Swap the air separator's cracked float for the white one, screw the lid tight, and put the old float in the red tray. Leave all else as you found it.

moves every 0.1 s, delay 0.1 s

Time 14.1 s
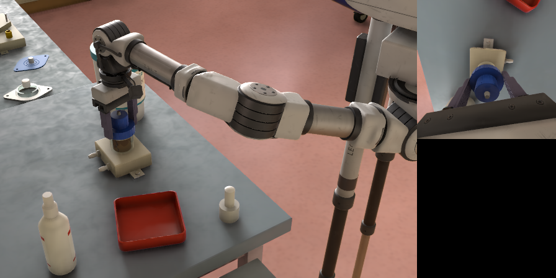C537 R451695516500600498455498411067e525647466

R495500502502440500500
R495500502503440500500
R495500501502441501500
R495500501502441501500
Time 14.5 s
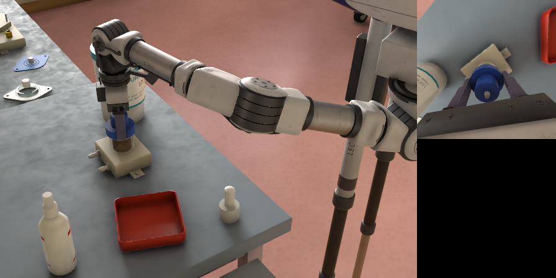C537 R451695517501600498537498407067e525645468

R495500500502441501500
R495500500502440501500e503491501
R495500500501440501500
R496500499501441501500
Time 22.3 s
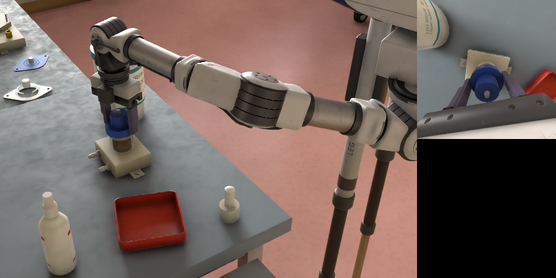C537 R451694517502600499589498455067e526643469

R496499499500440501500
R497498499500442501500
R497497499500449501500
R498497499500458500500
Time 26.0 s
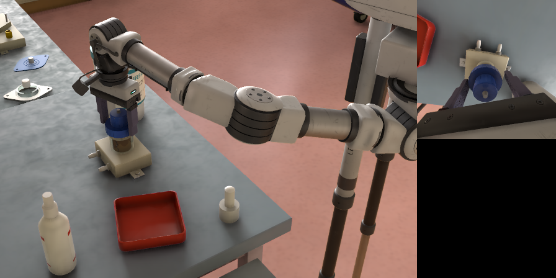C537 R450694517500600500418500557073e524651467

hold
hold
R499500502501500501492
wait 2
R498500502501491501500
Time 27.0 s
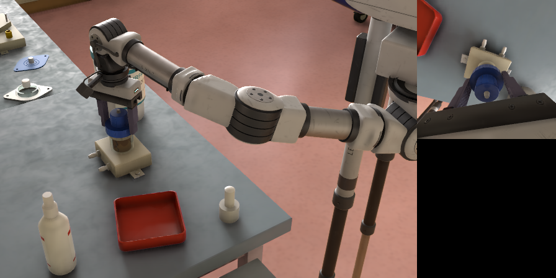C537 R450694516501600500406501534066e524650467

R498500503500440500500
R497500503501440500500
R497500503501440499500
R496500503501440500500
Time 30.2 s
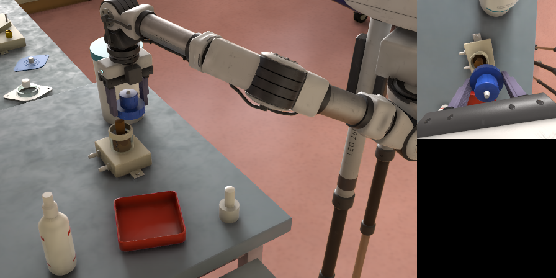C537 R460679513500600500582500557066e533631462

R544521481500513499500e517516451
R537533484500513499500e513520460
R529541487500513499500
R520548491500513500500
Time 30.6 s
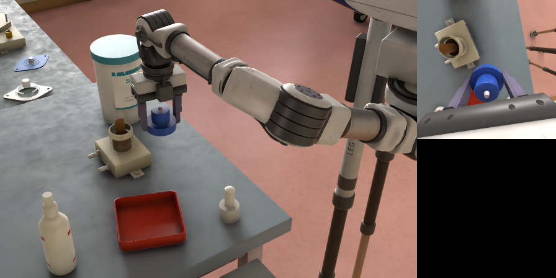C537 R479689505500600500592500539066e542638439

R513550494500513500500
R508547497500512500500
R504540499500510500500
R501529499
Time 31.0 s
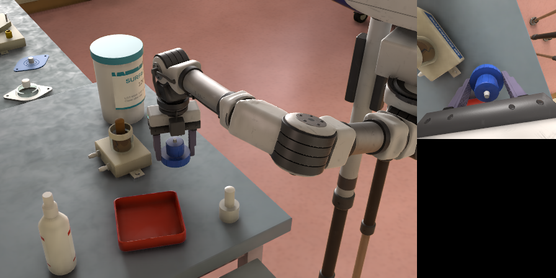C537 R484708503500600500598500522066e542647434

R500519500500502500500
R500510500
R500505500500500500516
hold
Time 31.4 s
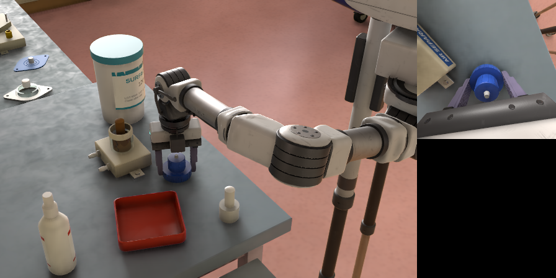C537 R484716503500600500598500518066e541649433

R500501500
hold
hold
hold
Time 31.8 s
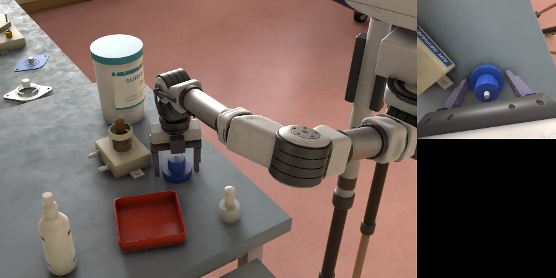C537 R484716503500600500598500519082e541649433

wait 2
R500493500
R500483500
R500468500
R500457500500499500500e504484503
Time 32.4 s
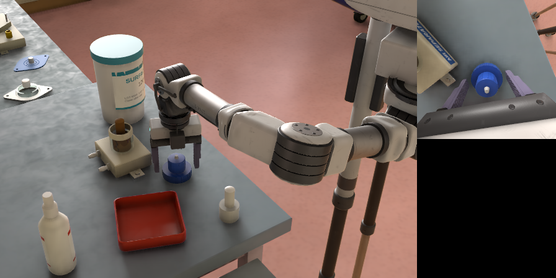C537 R484711503500600500598500518082e542648433

R495448502500494500500
R489447505500488499460
R476454511500485499460
R463465517500485500460
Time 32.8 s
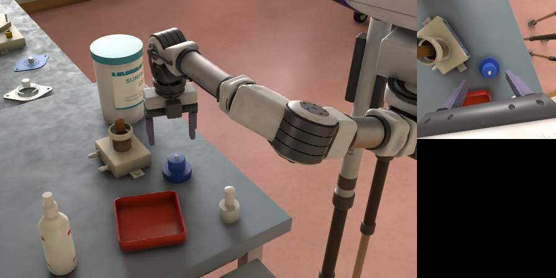C537 R481691504500600500596500529081e543639437

R453480521500485500466
R449492522500485500500
R450502522500485500500
R455508520500486501500
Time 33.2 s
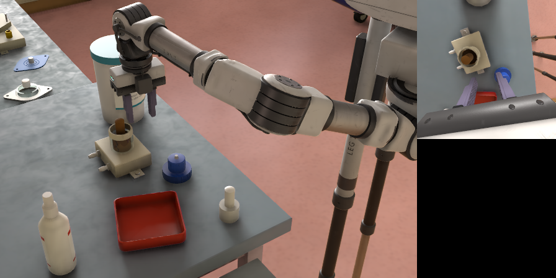C537 R459683513501600500586499551040e531638459

R469514513500490501500
R483519507500494501500
R493521502
R497519501
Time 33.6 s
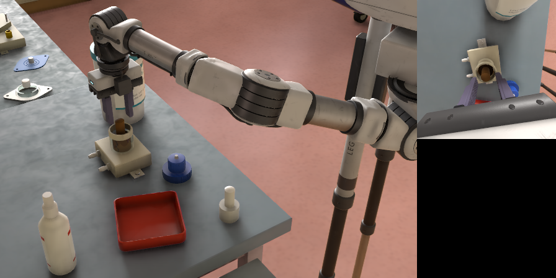C537 R450690517500600501580500560040e526643468

R500513500
R500507500500500500478
R500503499
hold
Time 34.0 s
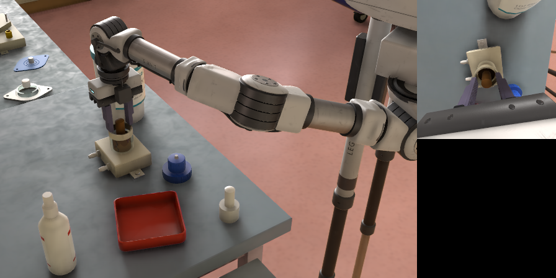C537 R450693517500600500580500560040e526644467

hold
hold
hold
hold
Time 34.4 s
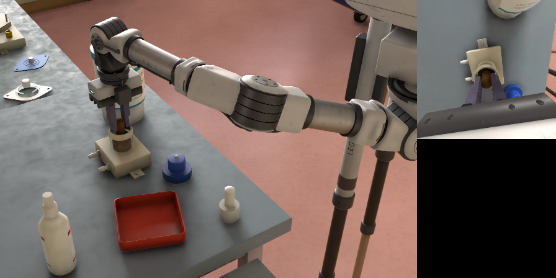C537 R450693517500600500580500560021e526644467

hold
R500500500500500500497
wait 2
R500493500
R500484500
R500472501
R501464500
R502463496
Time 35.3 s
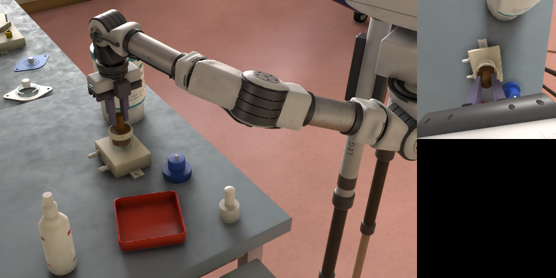C537 R450685517500600501580500560021e526640470

R504469489499500500500
R508479475
R513487461
R517494450
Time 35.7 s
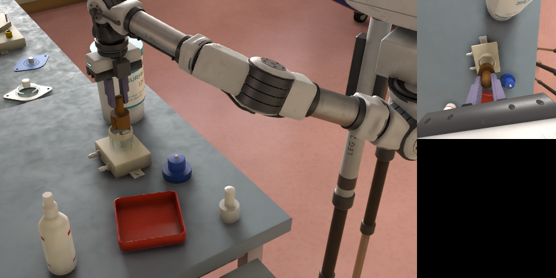C537 R453674510500600500580500560021e531635464

R518498447
R518500447e523499454
R518499448500501500500
R518500447
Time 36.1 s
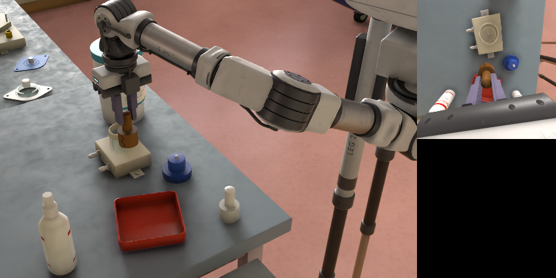C537 R461673489500600500580500560021e540633445

R518502448
R518510450
R516520454
R512531465
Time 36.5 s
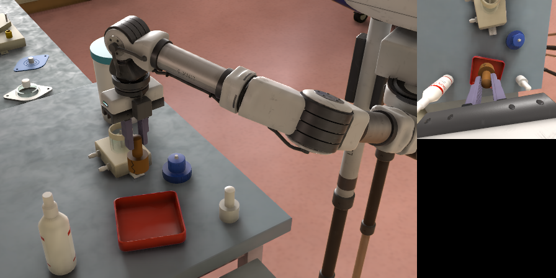C537 R468675470500600500581500559021e549633434

R507536478
R504531490
R501521496
R500512499
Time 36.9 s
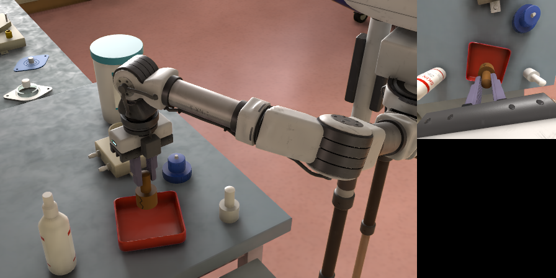C537 R472689460500600500581500559021e555639425

R500507500
hold
hold
hold
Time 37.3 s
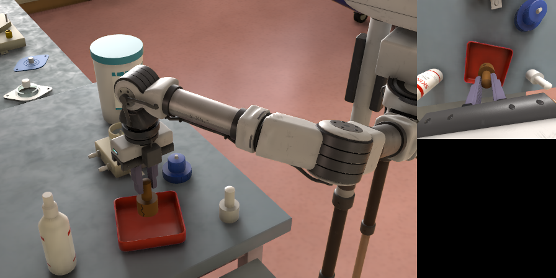C537 R472691460500600500581500559021e555640424

R500505500
R500512500
R500519499
R500521500
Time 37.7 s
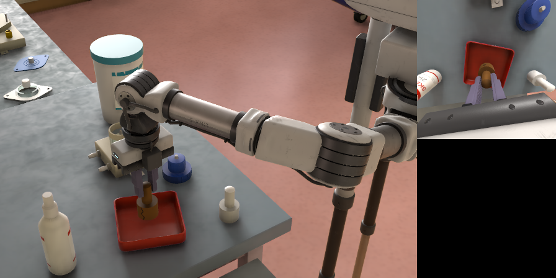C537 R472694460500600500581500559021e555641424

R500518500
R500512500
R500507500
R500504500500500500525
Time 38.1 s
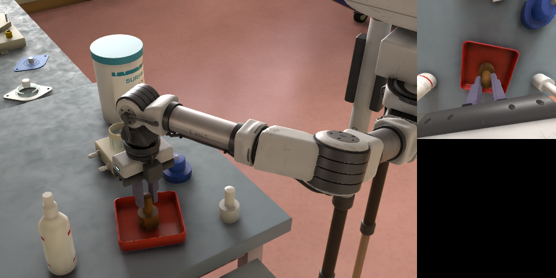C537 R472701460500600500581500559021e554644423

hold
hold
hold
hold
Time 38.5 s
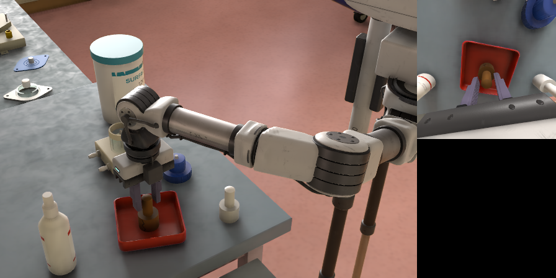C537 R472702460500600500581500559041e554644423

hold
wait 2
R500494500
R500486500
R503478500500502500500
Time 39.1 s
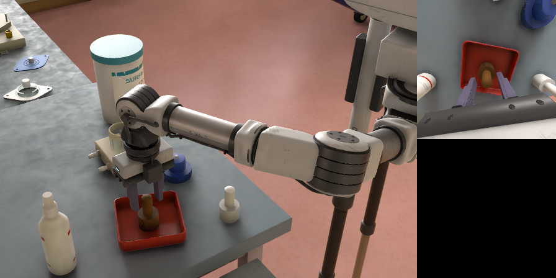C537 R472699460500600500581500559046e555643423

R508475501500503500500
R521478503500506500500
R535484506500508500500e525492485
R547492507500510500500
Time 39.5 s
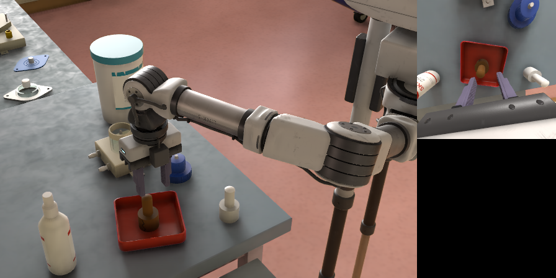C537 R480690461500600500585500553046e561639421

R552497508500511500500
R554500508500512500500
R554501508500512499500
R549503507500510499500
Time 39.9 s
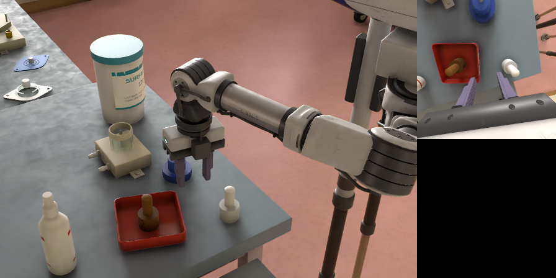C537 R498690464499600500592501540046e572637415

R541506507500509499500
R528508505501507500500
R516508503501504500500e509508493
R507507501500502499500
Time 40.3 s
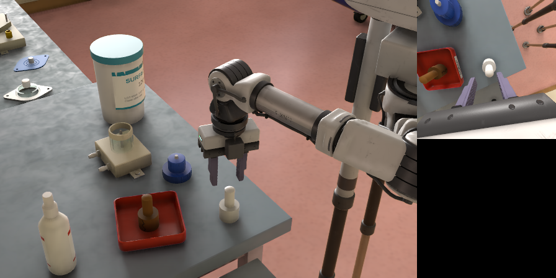C537 R513692467499600500596501529046e583637410

R503505500
R501503500
hold
hold
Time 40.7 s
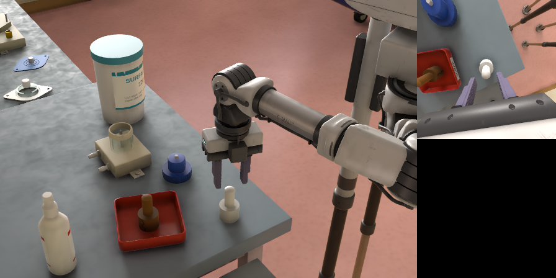C537 R514694467500600500596500528046e584639409

hold
R499504501500500500494
R499509501
R500516501
R500518500
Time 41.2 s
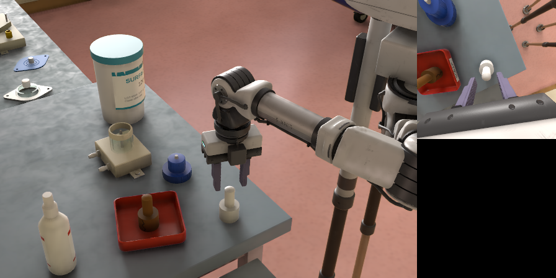C537 R514697467500600500596500528046e583640409

R500516500
R500511500
R500506500
R500503500500500500479
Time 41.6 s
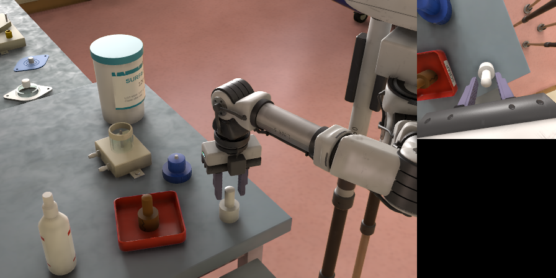C537 R514702467500600500596500528040e583642408

hold
hold
R500500500500501500496
hold
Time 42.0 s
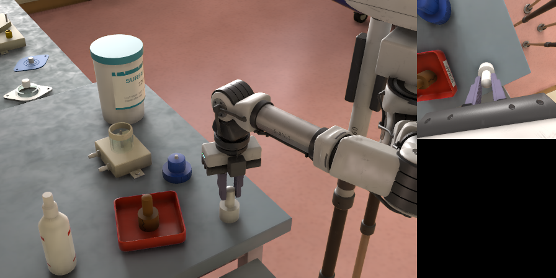C537 R514703467500600500596500528021e583642408

hold
R500493500500499500500
R499483500
R497469502500498500500
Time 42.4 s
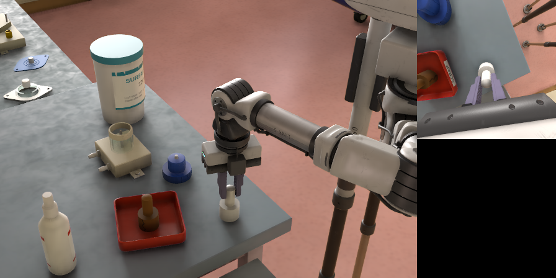C537 R514699467500600500596500528021e583640409

R495458505500496500500e498484508
R487451511500495500500
R479453517500494500500e478480519
R469461525500494500500e461492522
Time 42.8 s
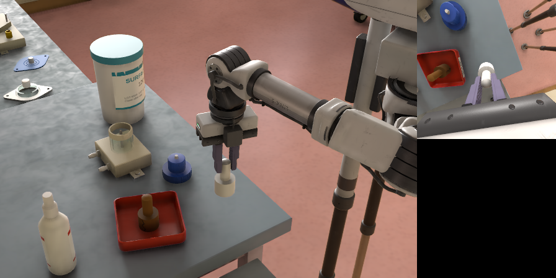C537 R510683470500600500594500533021e581635412

R462472531500494500500e453498526
R457485535500495500500
R455493536500495500500
R455498537500494501500
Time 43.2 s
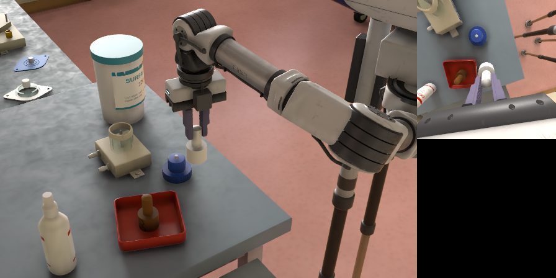C537 R492673485501600500591499542021e559631426

R454500537500494501500
R454501537500494501500e460505542
R454501538501494501500
R454502537501494500500
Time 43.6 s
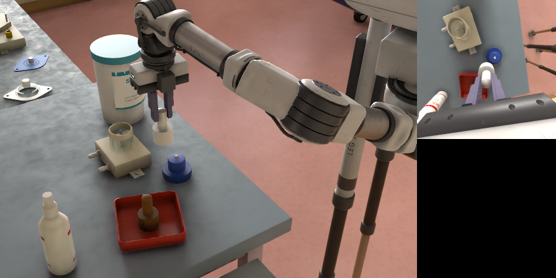C537 R475672498500600500587500549021e546631439

R454502536500494500500
R457504534500493501500
R461505531499493501500
R472507522500495501500
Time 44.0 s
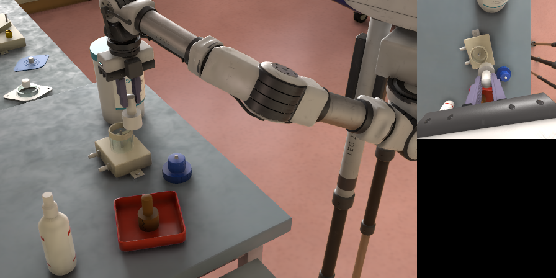C537 R455673513501600500582499558021e530635466

R482509513500497501500
R491508505500498501500
R496505502
R499503500
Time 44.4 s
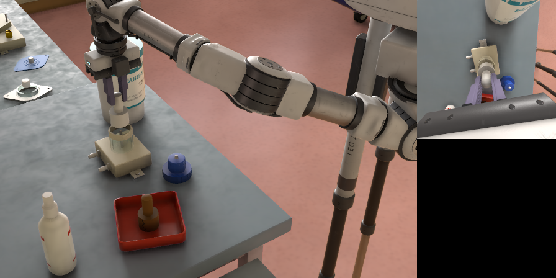C537 R451676517500600500580500560021e527638472

hold
hold
hold
hold
R500505500
